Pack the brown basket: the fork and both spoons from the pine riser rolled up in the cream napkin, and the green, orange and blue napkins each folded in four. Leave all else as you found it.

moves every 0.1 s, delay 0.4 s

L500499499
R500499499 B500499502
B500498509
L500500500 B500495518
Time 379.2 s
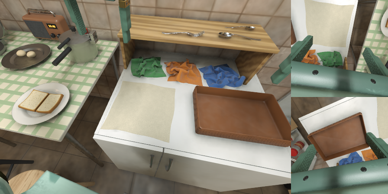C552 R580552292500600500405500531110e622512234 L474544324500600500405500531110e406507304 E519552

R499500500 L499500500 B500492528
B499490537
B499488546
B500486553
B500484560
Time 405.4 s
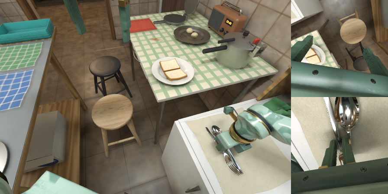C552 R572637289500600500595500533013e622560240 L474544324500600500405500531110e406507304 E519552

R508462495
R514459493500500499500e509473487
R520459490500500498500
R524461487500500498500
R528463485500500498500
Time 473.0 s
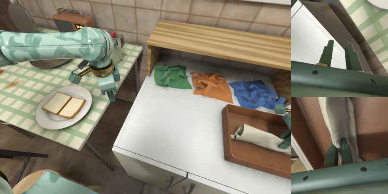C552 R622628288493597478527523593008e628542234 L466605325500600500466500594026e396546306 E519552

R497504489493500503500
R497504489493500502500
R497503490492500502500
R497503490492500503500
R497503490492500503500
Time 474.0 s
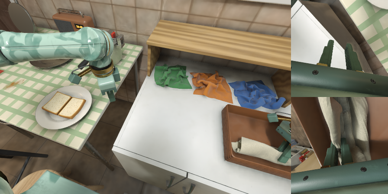C552 R619632277484587453524550583008e624546241 L466605325500600500466500594026e396546306 E519552

hold
hold
hold
hold
R500499500500500500507
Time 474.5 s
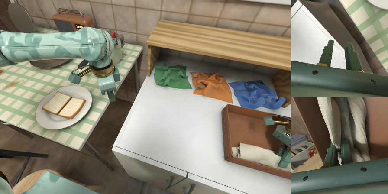C552 R618634273481579442522561576008e621549246 L466605325500600500466500594026e396546306 E519552

hold
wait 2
R501500500497500501500
R502500502494500502500
R501500503492500502500e487513517
R501499503492500502500
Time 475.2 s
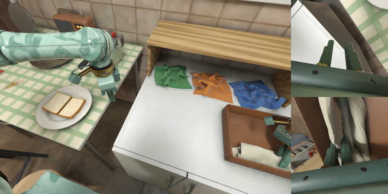C552 R618634273481579442521561576008e621549246 L466605325500600500466500594026e396546306 E519552

R501499502492499502500
R501500502493499502500
R500500502496500501500
hold
hold
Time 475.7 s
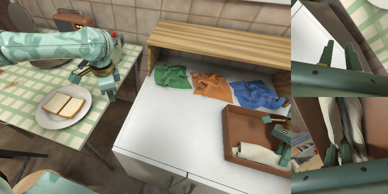C552 R618634274478572434520569569008e616553252 L466605325500600500466500594026e396546306 E519552

R500500499
hold
R500500499500500500516
hold
hold
hold
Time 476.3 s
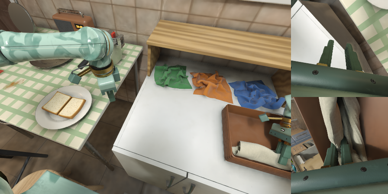C552 R619634275477567429518574565008e612556257 L466605325500600500466500594026e396546306 E519552

hold
hold
hold
hold
hold
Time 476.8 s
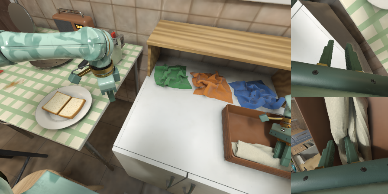C552 R619634275477567429518574565023e612556256 L466605325500600500466500594026e396546306 E519552

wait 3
R500500500
R501500503e498506500
R502499505
R502498505501500500500
R502497506
R502497506
R502498505501500499500
R502498505502500499500
R502497506
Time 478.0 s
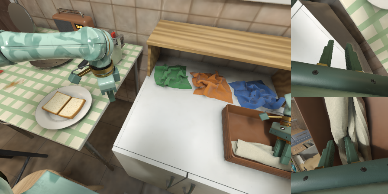C552 R619633277477567430518574565024e611558257 L466605325500600500466500594026e396546306 E519552

R502497507502500500500
R502497508503500499500
R503496509504500499500
R503495509504500498500
R503495509505500498500
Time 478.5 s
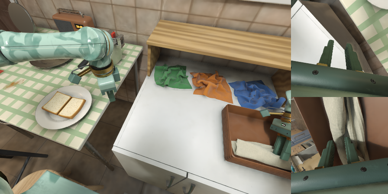C552 R620632279478569431519572567024e609558259 L466605325500600500466500594026e396546306 E519552

R502494509506500498500
R501492509508500498500
R500489509509500497500
R499486508510500496500e520483481
R497484507511500496500
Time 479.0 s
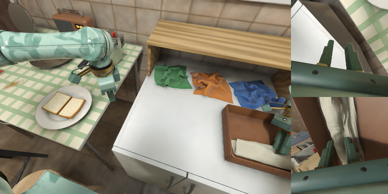C552 R622630285479574436520567571024e609556260 L466605325500600500466500594026e396546306 E519552

R496485505510500497500
R496488503507500498500
R498493501504500499500
hold
hold
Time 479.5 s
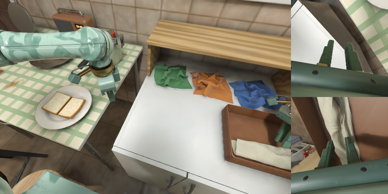C552 R621624289484585449524553581024e618548252 L466605325500600500466500594026e396546306 E519552

hold
hold
hold
hold
R499500499
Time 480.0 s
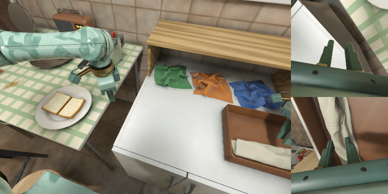C552 R621621290486588456525547585024e621544247 L466605325500600500466500594026e396546306 E519552

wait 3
R497498500502500500512 L505500503501497500510
R492496501504500499500 L511500508503494499500
R486494502506500498500 L519500514505490498500
R481493503508499498500 L524501518506486497500
R478492504509498498500 L527502520506484497500
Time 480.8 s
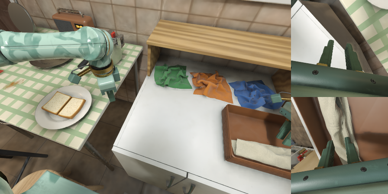C552 R620621290486588456524547585029e621545247 L466605325500600500466500594031e396546306 E519552

R477493504509498498500 L528503519506484496500
R475494505510498498500 L529503520507484495500
R475495505510498498500 L529503519507484495500
R474495506509498498500 L528504519507484495500
R473496506509498498500 L528505518507485494500
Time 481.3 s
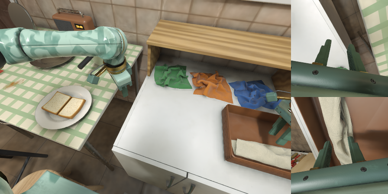C552 R611618291490594467524534591036e624542241 L478605333502600509445494583036e404546311 E519552

R472497507509497498500 L529505518507485493500
R471498507509496498500 L529506518507485493500
R471498507509496498500 L529508517507485493500
R470498508509496498500 L528509516507485492500
R470498509509495498500 L528509515507486492500
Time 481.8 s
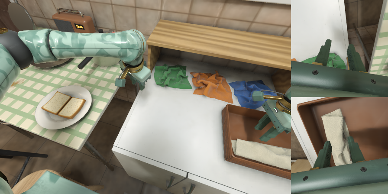C552 R599616294495598482522519596036e626542238 L492608343506598521425491565036e417549316 E519552

R471498508508495498500 L526509514506487492500
R477499506506496498500 L520507511505490493500
R484499504504498499500 L513504507504493495500
R492499502502499500500 L506502503
L502500501
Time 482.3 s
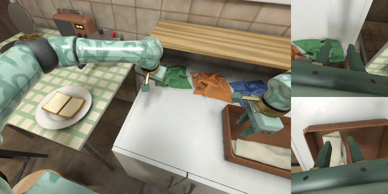C552 R584615298500600499515501599036e625543241 L507612352511593534409495542036e429554318 E519552

R500500499
hold
hold
R500499500
R500498500e501502501 L500498500e499499503
Re503504501 Le499502505
